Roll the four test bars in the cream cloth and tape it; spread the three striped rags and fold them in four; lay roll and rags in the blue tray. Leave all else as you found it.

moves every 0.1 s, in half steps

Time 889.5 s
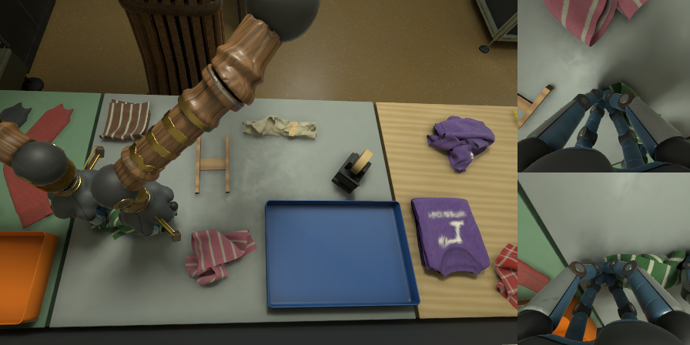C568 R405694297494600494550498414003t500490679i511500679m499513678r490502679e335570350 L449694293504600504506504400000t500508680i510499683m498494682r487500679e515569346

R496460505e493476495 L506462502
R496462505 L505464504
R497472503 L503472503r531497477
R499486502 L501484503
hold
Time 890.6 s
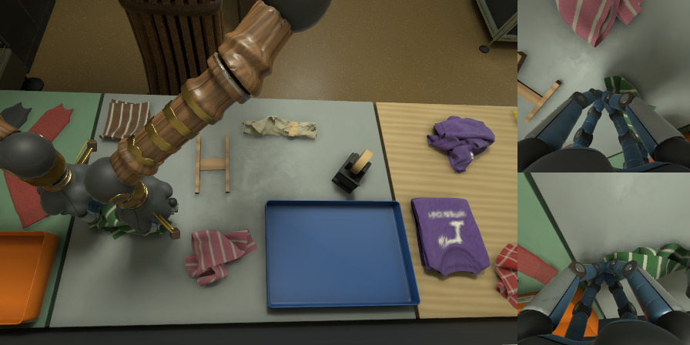C568 R404687297494600494550498414003t500490679i511500679m499513678r490502679e332565350 L449688293504600504506504400000t500506679i510497681m498491680r488500677e519564346

Lt500493494i484502490m504515490r508498495
Lt500498498i493503495m504506496r500498500
hold
Lt500497498i493503495m503506496
Lt500497498r502498499
Li492502496
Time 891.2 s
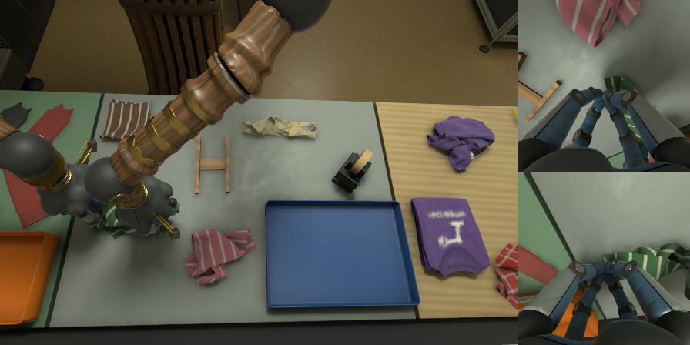C568 R404687297494600494550498414003t500490679i511500679m499513678r490502679e332565350 L449688293504600504506504400000t500508679i513498681m499490680r485500678e519564346

Lr502498499
Li492502496
hold
Lm502505497r502498499
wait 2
R501496503 L501498503t500497498
R499482502501498498500 L505492509498500504500t500501499i496503497m502502498r499498500
R498466504 L510486517497500507500t500512501i508503499m502490500r491498501
R498452506503496497500 L516480524498500510500t500520500i520502499m501478500r482498501
R497444507504494495500e482470501 L520478530498500510500t500522500i522501499m501477500r482500501
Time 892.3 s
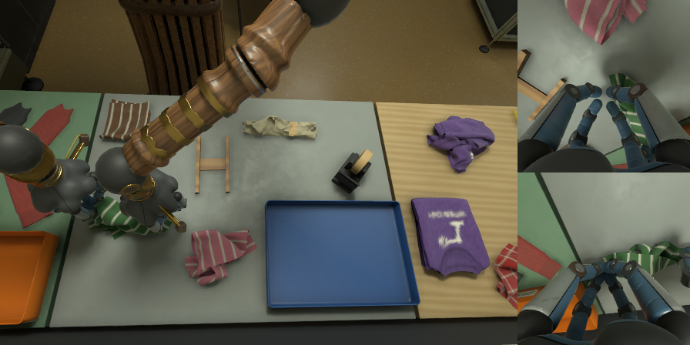C568 R404681297495600495552498414003t500490679i511500679m499513678r490502679e329562350 L451685296500600503506503400017t500519679i519501679m500483679r477498678e526563347

R497436507504492495500e483462499 L522476531497500512500i516500500m500483500r488501501
R496432509504492495500 L523476533498500514500i507500500m500492500r495501500
R498432510506494496500 L523478533498500514500r500501500e560490523
R500434511506494496500 L523480533496500514500t500500501i499500500m500500501e558494526
R500438511503492497500 L523482533498498514500t500499500m500501500e559502531
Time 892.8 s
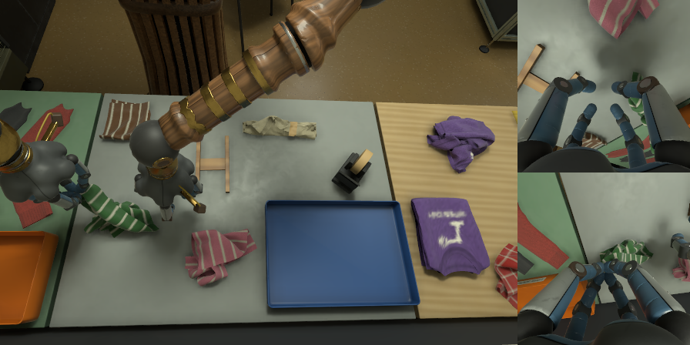C568 R404662300500600499558499419003t500490679i511500679m499513678r490502679e322551352 L457679305486599499506500400048t500534679i534501679m500466679r467499679e543559353

R502442516501492498500 L524484532498498516500t500499500e558506533
R503440519502492501500 L526486532498498516500t500499500i499499500r501500500
R504440521502492501500 L527488533498498516500m500501500
R507440520500492500500e496466500 L527488535498498516500
R508442523500492500500e501464498 L523488533496498516500t500499500i499500500m500501500r501501500
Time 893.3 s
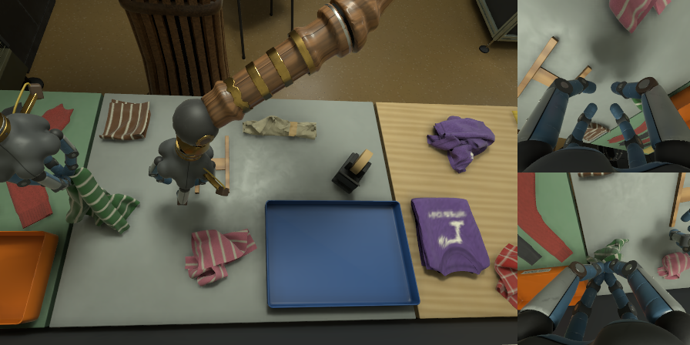C568 R405646305501600499564499423003t500490679i511500679m498513678r491502679e318541353 L464675314472596495508498400045t500532679i533500679m500468679r468499679e561559365

R507442520502492501500 L520490530496496516500
R506444518502492501500 L518492529498496516500
R504448517 L514494528496498516500
R505444513500496500500e497470503 L512492524495500513500
R505444513500496500500e502468501 L509492525495500513500
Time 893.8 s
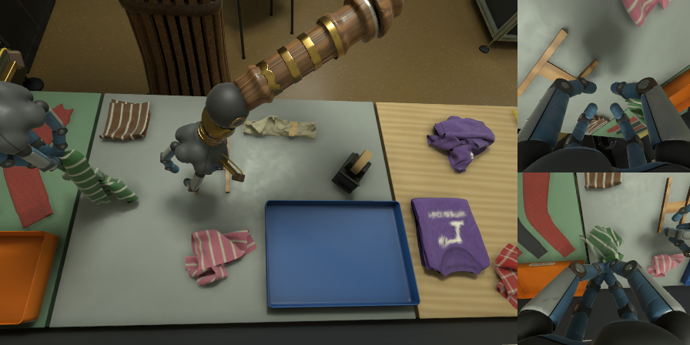C568 R407631309501600499568499427003t500490679i511500679m498513678r491502679e316532354 L468673320459591491510494401044t500532679i532500679m500468679r468500679e574563377

R505444513500496500500e504470500 L507494525495500513500
R505448513502496501500e502476501 L506494522495500513500
R504452510502496501500e504480500 L507494520495500511500
R503462508e502484501 L504496517496500509500
R502472505501498498500e502488501 L502496512497498507500
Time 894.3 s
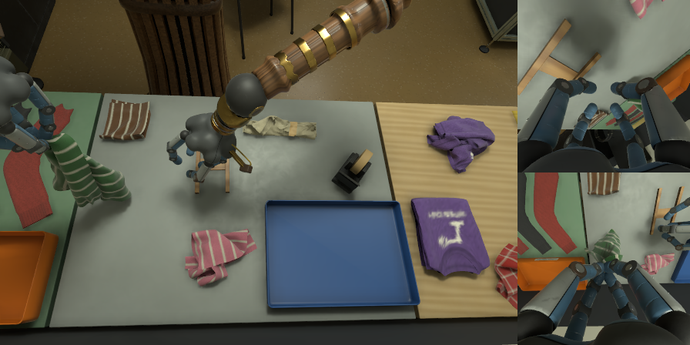C568 R408618311500600499570499429003t500490679i511500679m498512678r491502679e316524355 L469672325450586486512491401044t500532679i532500679m500468679r468500679e581566387

R500484504e503496499
hold
hold
hold
hold
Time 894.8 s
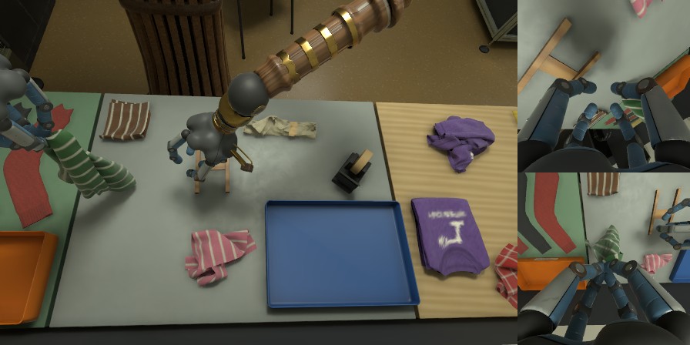C568 R408617311501600500571499429003t500490679i511500679m498512678r491502679e316523356 L469672325449585486512491401044t500532679i532500679m500468679r468500679e582567389

hold
hold
hold
hold
R497498501 L497500503
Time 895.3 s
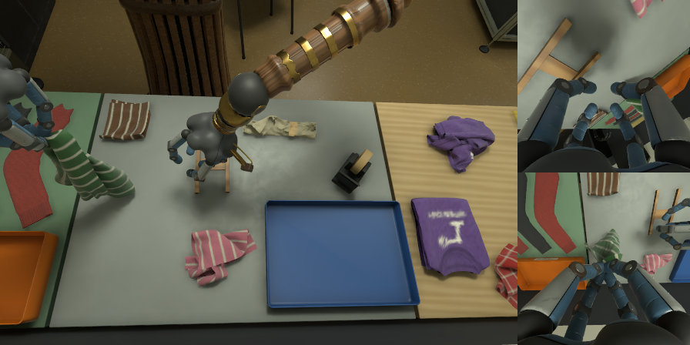C568 R408617311501600500571499429003t500490679i511500679m498512678r491502679e316523356 L469672325449585486512491401044t500532679i532500679m500468679r468500679e582567389

hold
R497498503
hold
hold
hold
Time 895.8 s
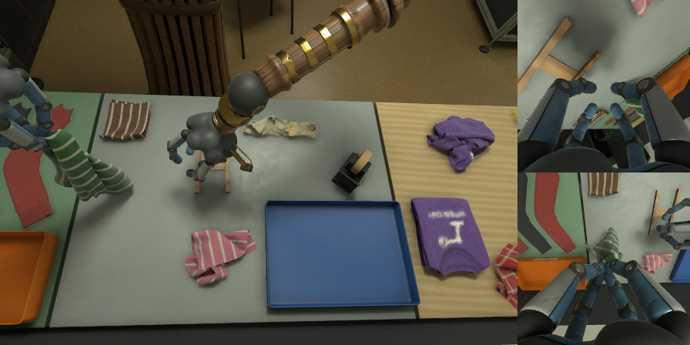C568 R408617311501600500571499429003t500490679i511500679m498512678r491502679e315523356 L469672325449585486512491401044t500532679i532500679m500468679r468500679e582567389

hold
hold
hold
hold
hold
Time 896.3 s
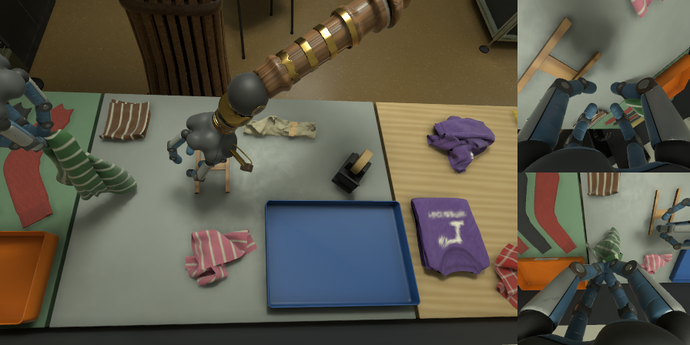C568 R408617311501600500571499429003t500490679i511500679m498512678r491502679e315523356 L469672325449585486512491401044t500532679i532500679m500468679r468500679e582567389

hold
hold
hold
hold
hold
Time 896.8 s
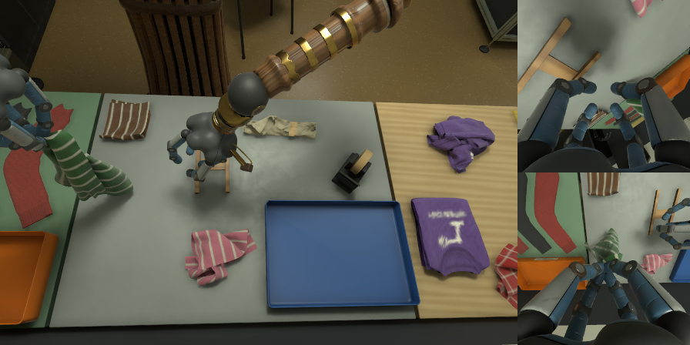C568 R408617311501600500571499429003t500490679i511500679m498512678r491502679e315523356 L469672325449585486512491401044t500532679i532500679m500468679r468500679e582567389

hold
hold
hold
hold
hold
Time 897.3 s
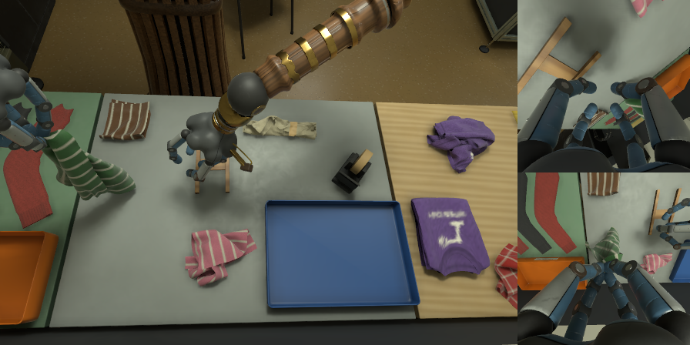C568 R408617311501600500571499429003t500490679i511500679m499512678r491502679e315523356 L469672325449585486512491401044t500532679i532500679m500468679r468500679e582567389

hold
hold
hold
hold
hold
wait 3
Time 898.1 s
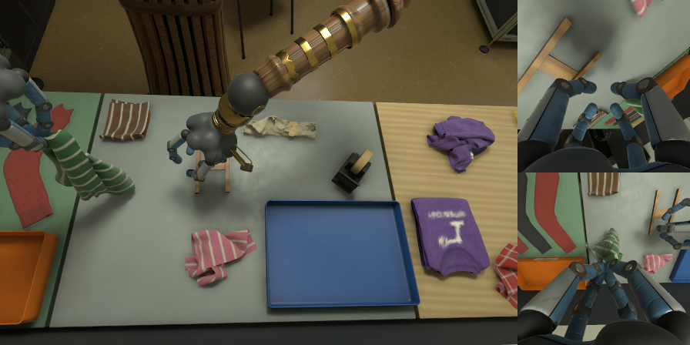C568 R408617311501600500571499429003t500490679i511500679m499512678r491502679e315523356 L469672325449585486512491401044t500532679i532500679m500468679r468500679e582567389

R499496502500494500500 L498498499502498505500
R498490504500488500500 L498496495505494509500
R500486504500484500500 L499496491510490513500
R500486504499482502500 L499496491511488515500
R500484504499478502500 L498496490512488518500
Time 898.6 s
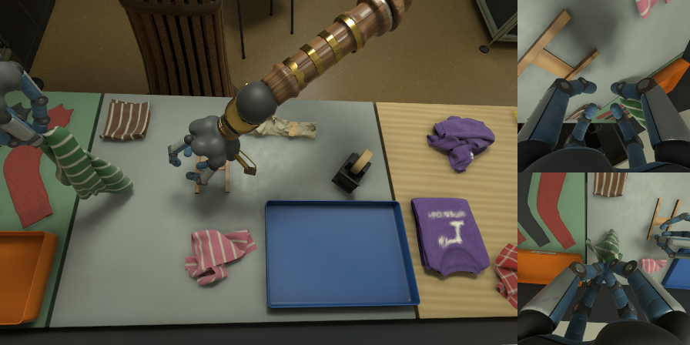C568 R408615311500600500580500439002t500490679i511500678m498512678r491501679e315523356 L468671323441580488520500402044t500532679i532500679m500468679r468500679e583570392

R500482506500476500500 L496496488516486520500
R498482506500476500500e499494502 L496494488516486520500e496544520
R498484506500476500500e502494501 L496494490515486521500e493546521
R500484506500476500500e503496499 L496494490515486521500
R500484504500476500500e503496499 L496496490516486520500
